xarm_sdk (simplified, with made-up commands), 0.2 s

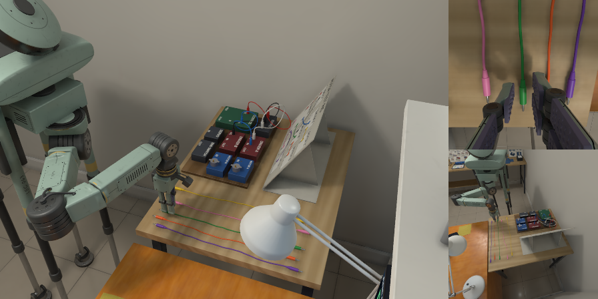R 547 86 42, 0 0 -100, 21 -98 0, 21. Base. Camera 1243 -664 1059, -43 66 -61, 84 54 0
arm.set_servo_cartesian([546.6, 86.1, 42.3, -179.9, 0.0, 11.9])
arm.set_gripper_position(148)
base.move(0.0, 0.0, 0.0)

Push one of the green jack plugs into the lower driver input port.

arm.set_servo_cartesian([543.7, 86.1, 32.7, -180.0, 0.0, 12.1])
base.move(-0.1, -0.1, 0.0)
